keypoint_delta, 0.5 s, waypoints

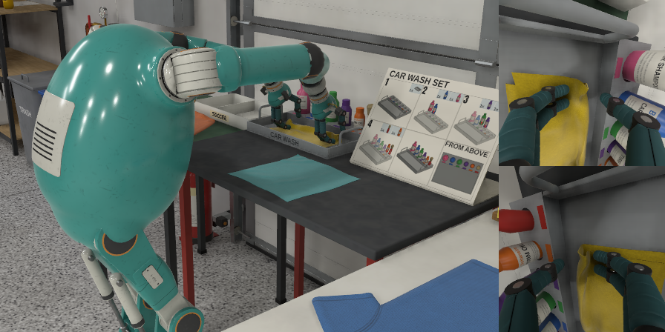R 270 635 2045, 38 88 29, -70 48 -54, 43, tips 0 -35 146, 12 25 146, -12 25 146. L 138 635 2206, 38 87 30, 69 -49 54, 45, tips 0 36 146, 12 -26 145, -12 -26 146. Base. Camera 1468, 0 34 94, 100 1 0

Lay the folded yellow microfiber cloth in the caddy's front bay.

R500501501523484517473516479t500495499i500532499m500529499 L495500496522487517476517481t500505500i500471500m500472499 B500500500
